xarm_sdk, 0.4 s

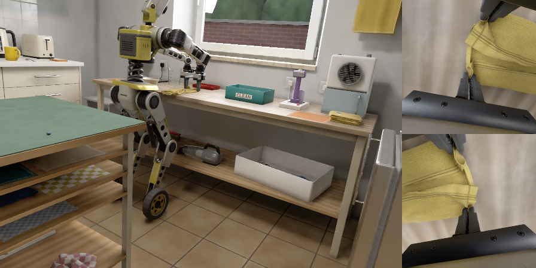R 556 -41 800, 1 0 -100, 100 6 1, 2. L 555 80 801, 0 0 -100, -100 -5 0, 5. Base. Camera -1353 -1382 1121, 80 54 -28, 58 -81 8
right.set_servo_cartesian([556.4, -40.9, 799.9, 179.7, -0.1, 93.3])
right.set_gripper_position(19)
left.set_servo_cartesian([554.6, 79.8, 801.2, -180.0, 0.0, -87.1])
left.set_gripper_position(39)
base.move(0.0, 0.0, 0.0)

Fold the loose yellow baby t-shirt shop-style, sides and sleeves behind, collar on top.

right.set_servo_cartesian([548.9, -41.5, 829.1, 179.7, 0.0, 93.2])
right.set_gripper_position(0)
left.set_servo_cartesian([546.3, 79.9, 830.6, -179.9, 0.0, -87.0])
left.set_gripper_position(48)
base.move(-0.1, 0.0, 0.0)
